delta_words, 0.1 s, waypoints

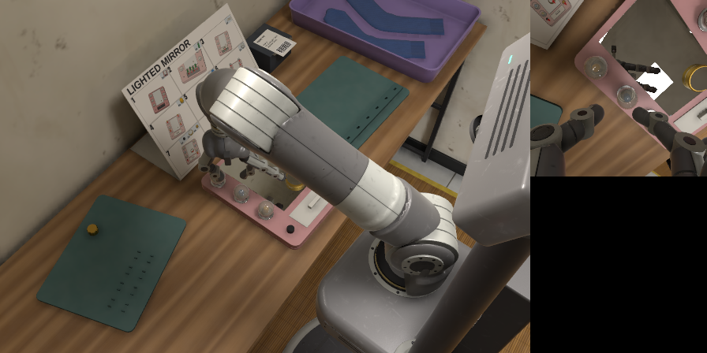R -88 1142 827, 4 100 0, 100 -4 8, 37, tips 0 -32 176, 30 124 157, 0 29 178, -30 122 160. Base. Camera 1270, 0 81 58, 100 0 0

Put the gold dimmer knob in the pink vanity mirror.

R left 85 down 1 near 22 cw 1 tipleft 1 open 1t500500500i500500500r500503498 B500500500
